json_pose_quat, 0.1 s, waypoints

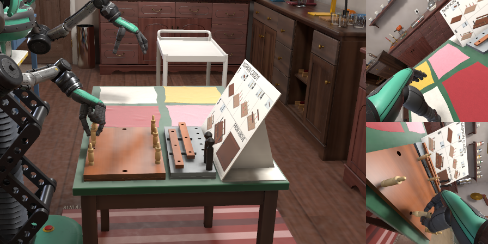R 294 -224 838, 0 -50 -86, 100 0 1, 4, tips 16 34 124, 16 59 125, 7 45 63, -11 43 56, -22 42 51. L 417 263 991, 1 0 -100, -100 0 -1, 96, tips 15 12 123, 21 -106 124, 4 -106 125, -13 -107 122, -28 -104 102. Base. Camera 385 -1682 1406, 12 93 -34, 99 -12 3
{"right": {"position": [0.294, -0.224, 0.838], "rotation": [0.187, 0.684, 0.681, -0.183], "gripper": 0.004, "thumb": [0.016, 0.034, 0.124], "index": [0.016, 0.059, 0.125], "middle": [0.007, 0.045, 0.063], "ring": [-0.011, 0.043, 0.056], "little": [-0.022, 0.042, 0.051]}, "left": {"position": [0.417, 0.263, 0.991], "rotation": [0.000, -0.707, 0.707, -0.004], "gripper": 0.096, "thumb": [0.015, 0.012, 0.123], "index": [0.021, -0.106, 0.124], "middle": [0.004, -0.106, 0.125], "ring": [-0.013, -0.107, 0.122], "little": [-0.028, -0.104, 0.102]}, "base": [0.000, 0.000, 0.000]}

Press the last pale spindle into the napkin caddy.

{"right": {"position": [0.295, -0.225, 0.835], "rotation": [0.184, 0.684, 0.680, -0.189], "gripper": 0.000, "thumb": [0.017, 0.044, 0.120], "index": [0.018, 0.050, 0.122], "ring": [-0.010, 0.043, 0.056], "little": [-0.021, 0.041, 0.052]}, "left": {"position": [0.417, 0.263, 0.990], "rotation": [0.002, -0.708, 0.707, -0.001]}, "base": [0.000, 0.000, 0.001]}
